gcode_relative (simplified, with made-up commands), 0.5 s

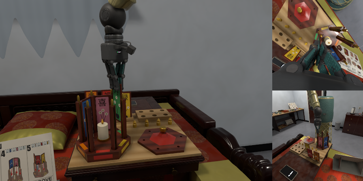R 719 -77 462, 0 -1 -100, -10 100 -1, 3. Base. Camera 166 191 599, 82 -52 -25, -54 -84 -1

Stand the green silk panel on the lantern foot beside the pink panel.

G91 G1 X-0.6 Y0.7 Z-49.4 A0.0 B0.0 C0.0 S0.0
